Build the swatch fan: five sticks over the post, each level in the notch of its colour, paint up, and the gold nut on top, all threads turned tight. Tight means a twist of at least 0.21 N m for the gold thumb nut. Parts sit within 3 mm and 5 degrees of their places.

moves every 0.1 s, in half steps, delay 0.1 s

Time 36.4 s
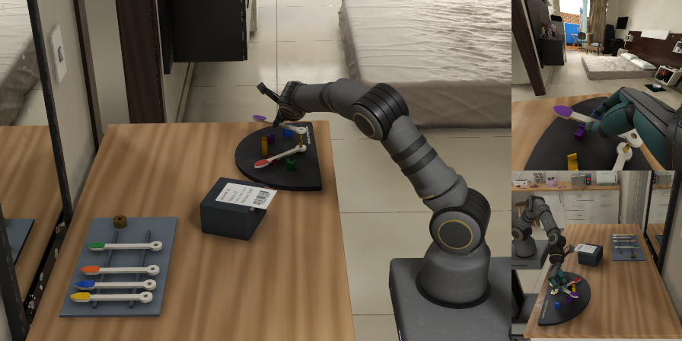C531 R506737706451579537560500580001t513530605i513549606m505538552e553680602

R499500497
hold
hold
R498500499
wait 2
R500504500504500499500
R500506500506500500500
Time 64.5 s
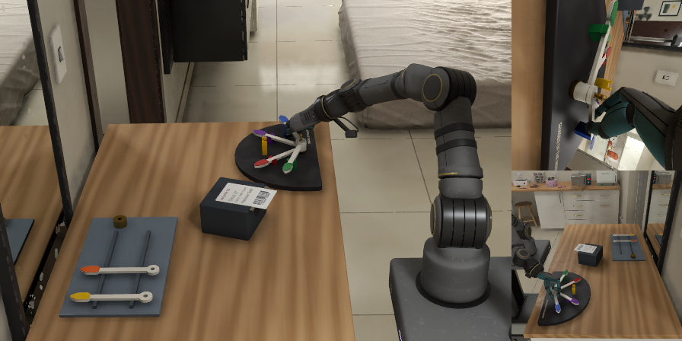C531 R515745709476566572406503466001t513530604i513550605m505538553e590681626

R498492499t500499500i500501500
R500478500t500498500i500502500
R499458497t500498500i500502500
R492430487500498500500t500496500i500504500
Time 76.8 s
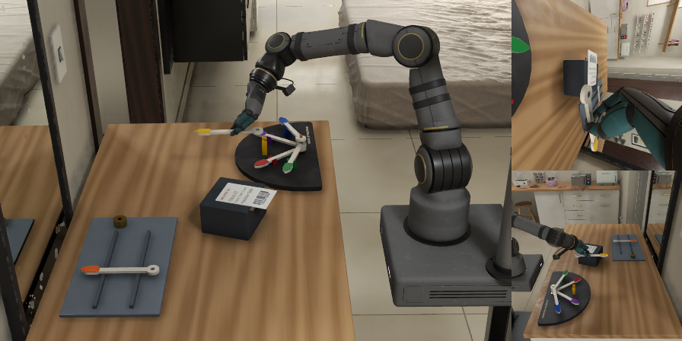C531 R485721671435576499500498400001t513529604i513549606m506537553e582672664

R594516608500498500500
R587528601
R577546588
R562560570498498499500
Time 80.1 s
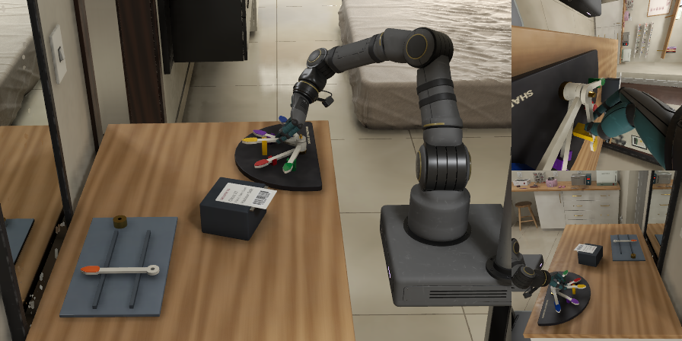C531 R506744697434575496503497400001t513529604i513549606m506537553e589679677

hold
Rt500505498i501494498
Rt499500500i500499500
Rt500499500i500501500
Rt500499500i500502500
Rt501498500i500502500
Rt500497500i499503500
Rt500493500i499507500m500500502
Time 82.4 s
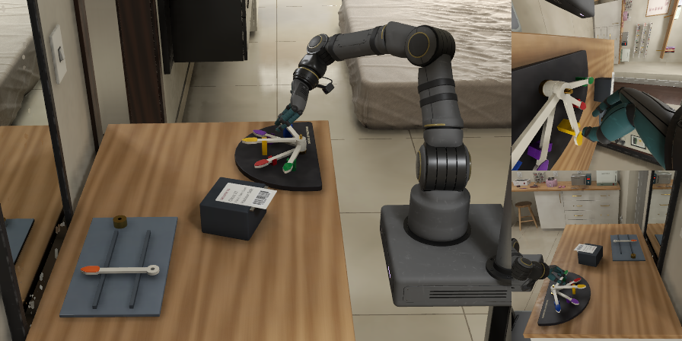C531 R506734697434575496502497400014t513521605i512558606m505537562e589677673

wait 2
Rt500496501i501504501m500500504
Rt500487502i501514502m499501517
Rt500476500i504523500m498519535
Rt500473498i506526498m499544539
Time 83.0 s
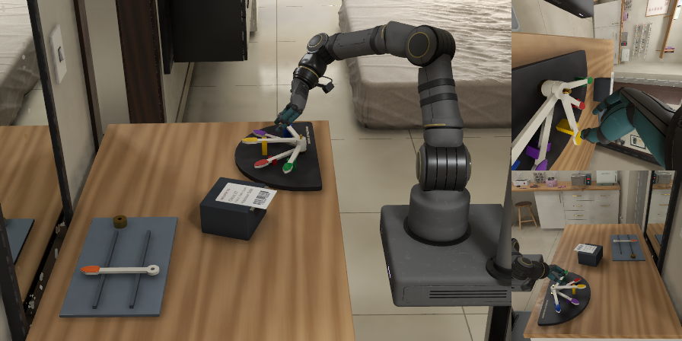C531 R506734697434575496502497400031t513511606i514571608m504537579e589677673

Rt500479497m500546527
Ri504510498m502534510
Ri502504499m502520500
hold
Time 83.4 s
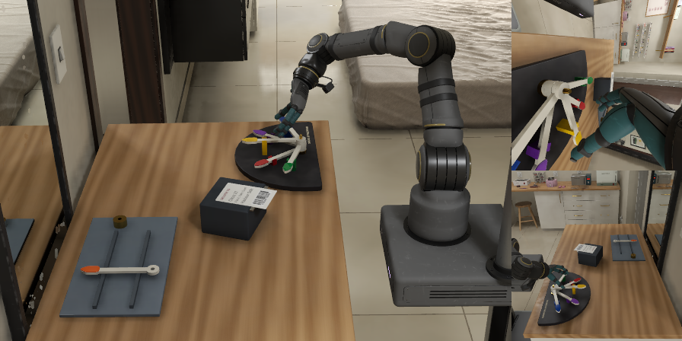C531 R506734697434575496502497400081t513490604i519589604m505584606e589677673

hold
R500486500m500502500
R500470500
R500450500
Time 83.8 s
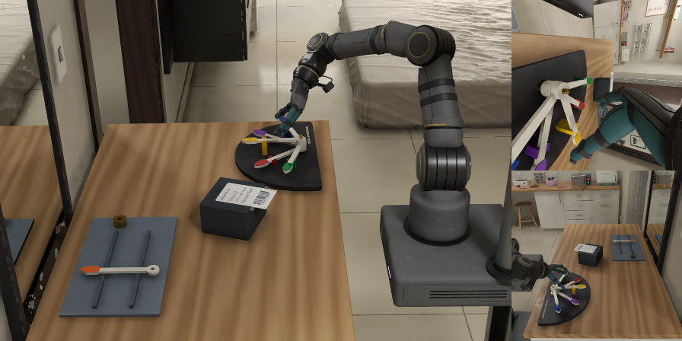C531 R506732697434575496502497400081t513490603i520589604m506590605e589676673

R498438499
R498442499
R498456499
R498476499
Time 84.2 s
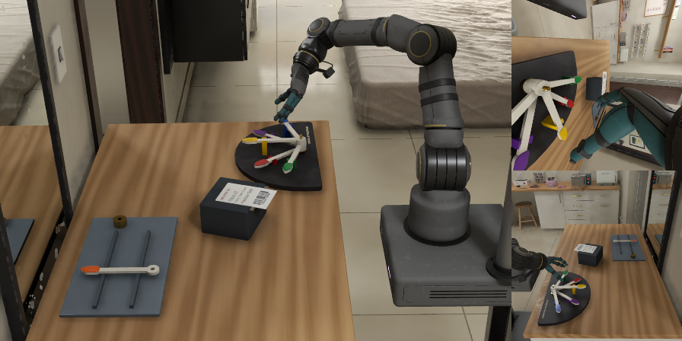C531 R506722697434575496502497400081t513490603i520589604m506590605e589674670

hold
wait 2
R500498500t500502501i500497501m500497500
Rt500508501i500492501m500492500
Rt500511501i500489501m500488500
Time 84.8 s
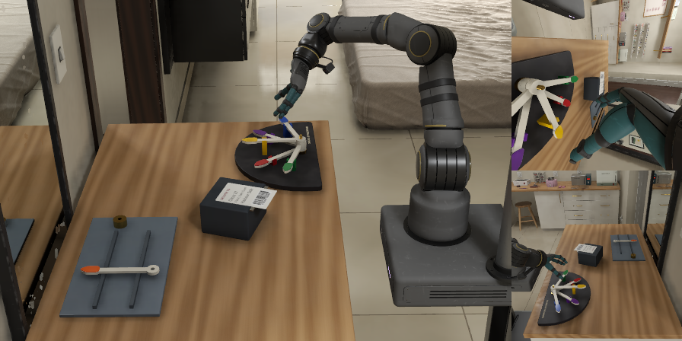C531 R506720696434575496502497400081t513490604i520588605m506588605e589674670

Rt500512501i500488500m500488500
Ri500489500m500488500
Rt500506499i500489500m500489500
Rt500503498i500495500m500495500
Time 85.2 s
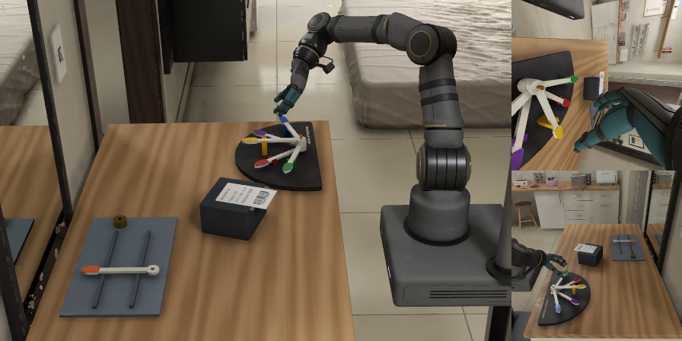C531 R506720696434575496502497400057t513504606i520573605m505574605e589674670

Rt500507499i500496500m500495500
Rt500501500
Rt500506500i500495499m500494499
R496500499t500503500i500499500m500499500
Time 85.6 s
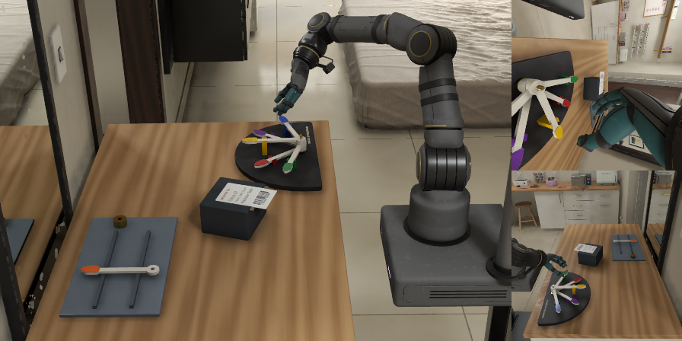C531 R506720696434575496502497400048t513508605i520568605m505568605e589674670

R485500489495506496500t500504500i500499500m500499500
R466502475490514493500t500501500i500502500m500502500
R441506450481526488500
R417510430474534483500m500501500
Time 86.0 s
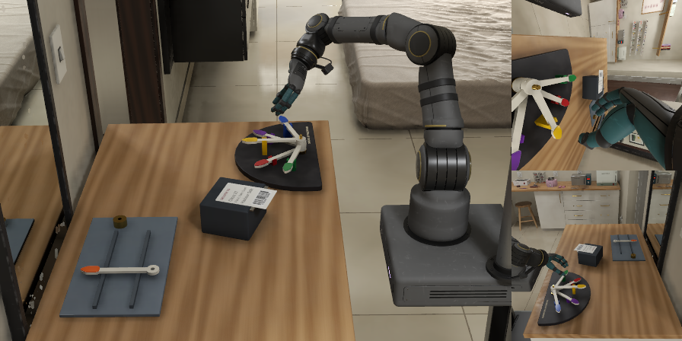C531 R503721694436576497497493400043t513511605i520567605m505567605e587674669

R399510415468544481500
R391510408465548478500
R388512403467552479500
R386512403467554479500
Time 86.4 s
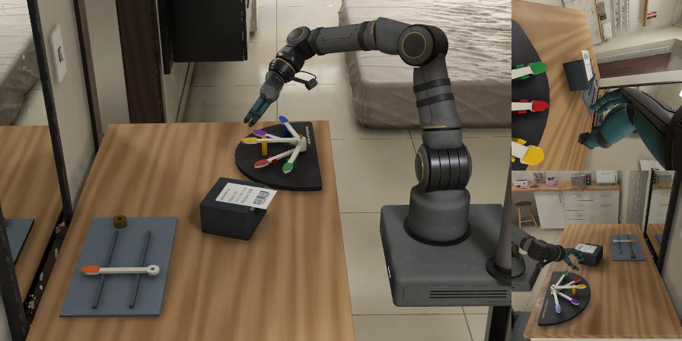C531 R486723679445583497470477408044t513511605i520568605m505568605e581673666

R386512403469554480500
R386512403471556478500
R386512403473556479500
R386512405475558479500
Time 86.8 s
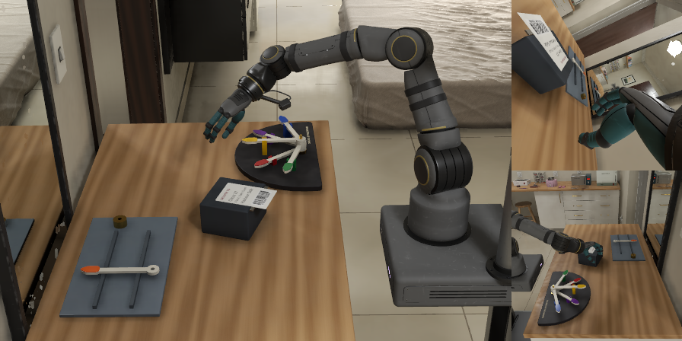C531 R466725663456590497438467428044t513511605i520568605m505567605e572673661

R387512405477558480500
R387514407479558481500
R391516408483554482500
R392518411485550482500
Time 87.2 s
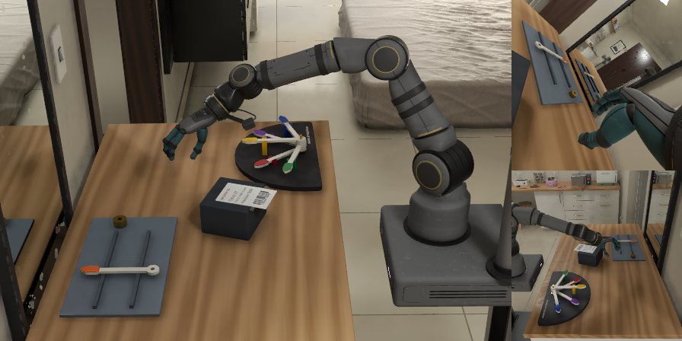C531 R446728646467594498414469459044t513511605i520568605m505567605e557676651

R398522413488546486500
R403526417491540489500
R411534423494532492500
R421540433497522495500
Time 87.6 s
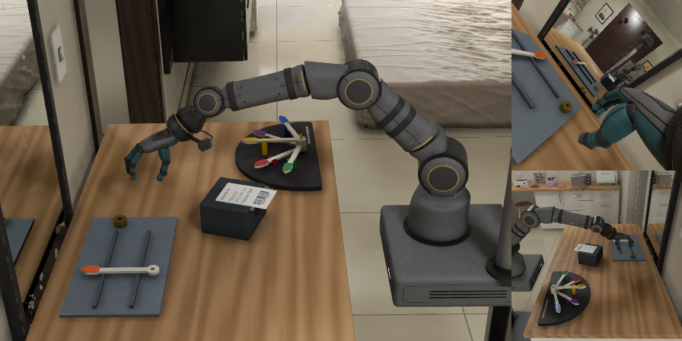C531 R427733630476597498404476488044t513511605i520568605m505567605e541688635

R437540446
R456534461501506498500
R475520479
R488510490
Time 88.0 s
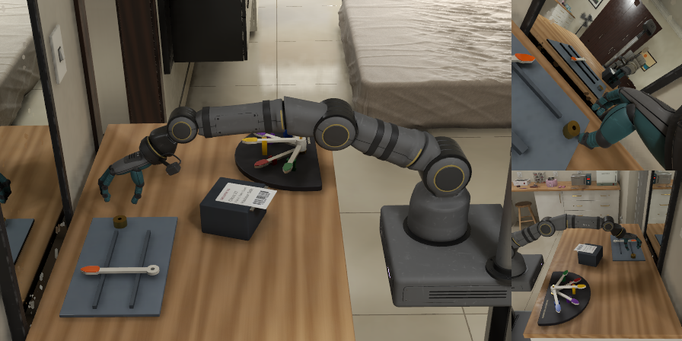C531 R418739622478598498403478494044t513511605i520568605m505567605e532706630

hold
hold
hold
hold
hold
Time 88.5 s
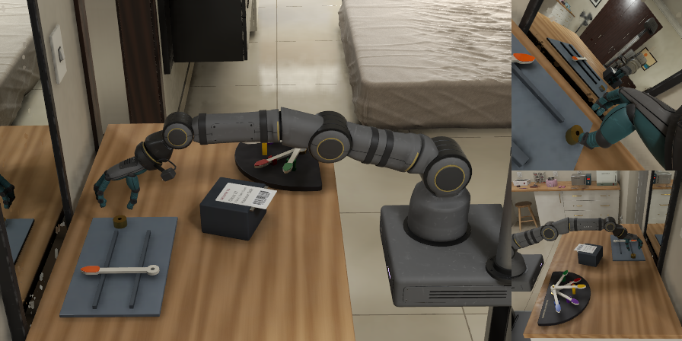C531 R417740621478598499403478494044t513511605i520568605m505567605e531707629

R503498503
hold
hold
hold
R499500502
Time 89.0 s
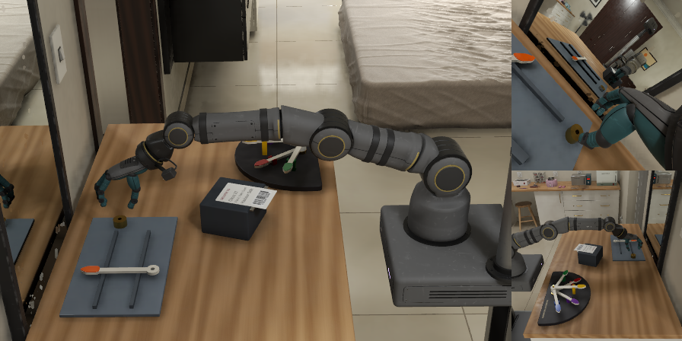C531 R418740622478598499403478494044t513511605i520568605m505567605e532706629

hold
R501502503
R501514503
R503528503
R503542505
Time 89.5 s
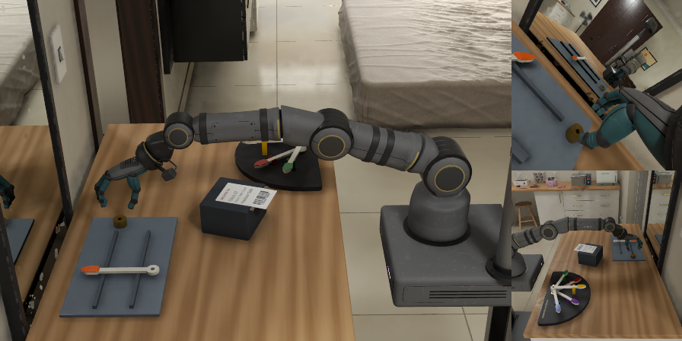C531 R418742622478598499403478494044t513511605i520568605m505567605e532705629

R503546505
R501542504
R499536502
R500522500
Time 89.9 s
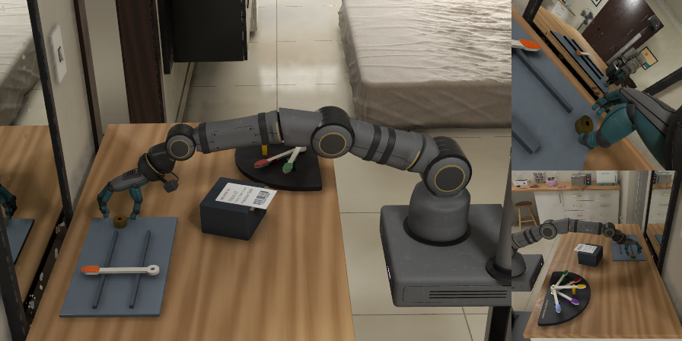C531 R418749623478598499403478494044t513511605i520568605m505567605e532705630

hold
hold
Rt500502500i500498500m500498500
Rt500505500i500495500m500495500
hold
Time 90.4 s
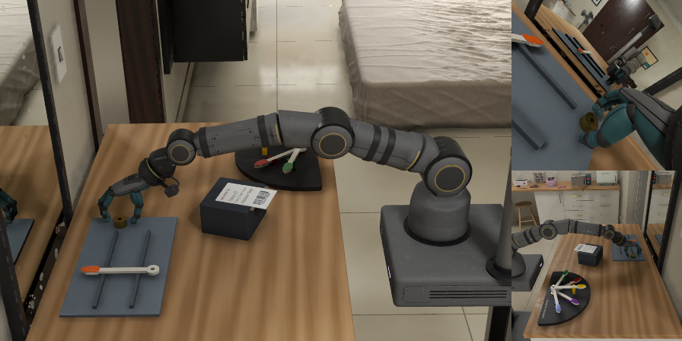C531 R418750622478598499403478494042t512512604i520567605m505567605e532705629

Ri500495500m500495500
Rt500505500i500496500m500495500
Ri500496500m500495500
Ri500496500m500495500
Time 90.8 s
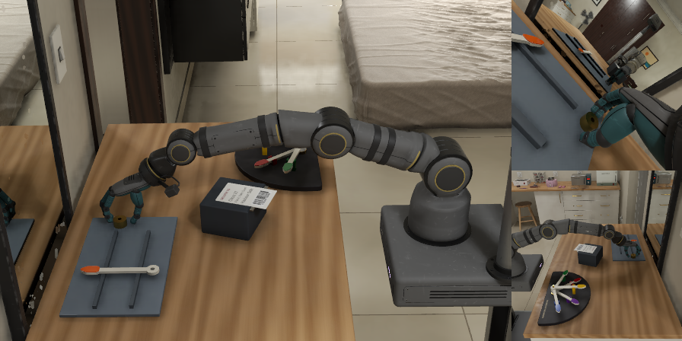C531 R418750622478598499403478494035t512513605i520561605m505561605e532705629

Rt501506500i500496500m500501500
Ri500496500m500502500
Ri500496500
Rt500507500i500501500
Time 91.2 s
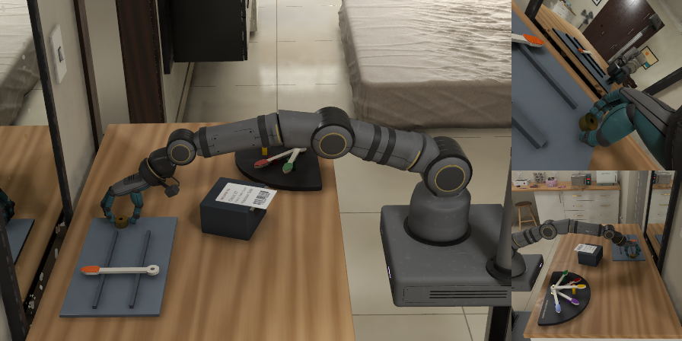C531 R418750622478598499403478494032t512515605i520557605m505560605e532705629

hold
Rt500507500
Rt500508499
Rt500508499
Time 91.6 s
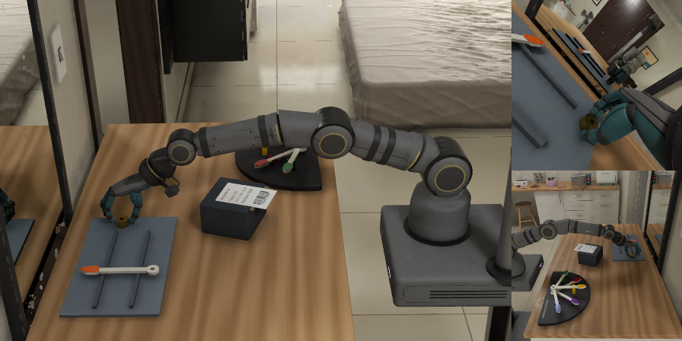C531 R418750622478598499403478494030t512517605i520558605m505561605e532705629

Rt500506499
Rt501506499i500498500m500498500
Rt501509498i500496499m500496499
Rt501512497i500494499m500495499
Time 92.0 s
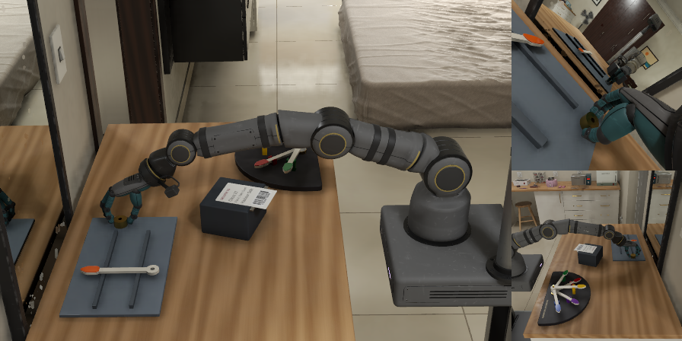C531 R418751622478598499403478494026t512520605i520559605m505560605e532705629

R497496501
R499486502i499494499m500496499
R499472502
R502462501
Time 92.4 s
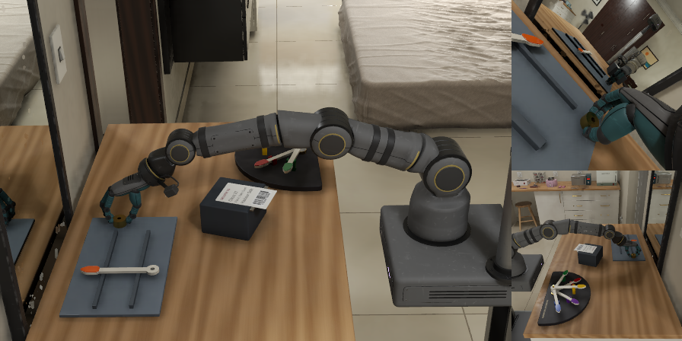C531 R418749623478598499403478494024t512522604i520558605m505559605e532705630

R500462500
R500472500
R500484500
hold
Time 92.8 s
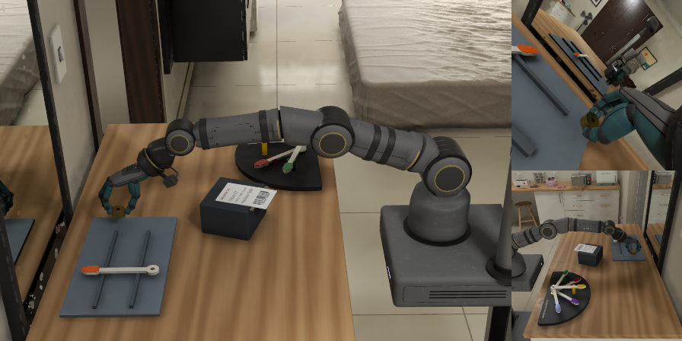C531 R418744622478598499403478494024t512522604i520558605m505559605e532704630

hold
hold
R503476503499498502500
R510454509
R536436531500496500500
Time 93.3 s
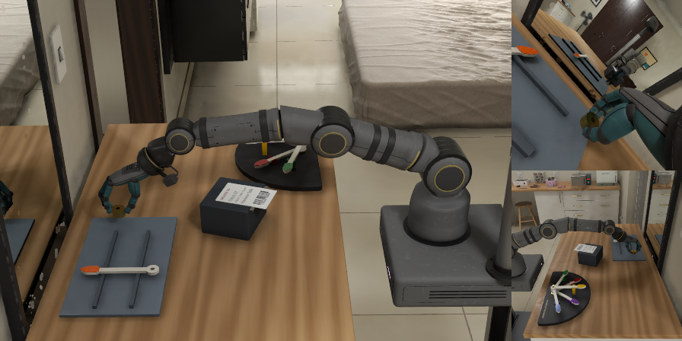C531 R418742622477597498403477493024t512522604i520558605m505559605e533703630

R565440552500494500500
R596454575500490500500
R614470585500486500500
R626486593499486497500
